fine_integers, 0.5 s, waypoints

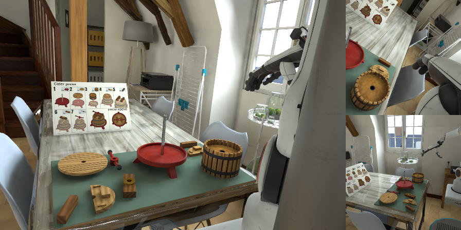R 420 -296 343, 0 0 -100, 100 0 0, 136, tips 21 -52 149, 30 184 148, 5 184 149, -18 186 143, -42 174 123. Base. Camera -161 337 463, 88 -40 -25, -39 -92 9
41953,-29624,34284,-22219,-22208,-4,13630,2067,-5218,14917,2983,18411,14772,549,18433,14898,-1792,18569,14315,-4238,17395,12291,0,0,0

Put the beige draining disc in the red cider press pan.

44681,-24169,33021,-21443,-22841,-148,13630,2160,-3990,15945,2976,17269,15887,553,17311,15989,-1786,17272,15700,-4081,16903,12927,-8,-8,0
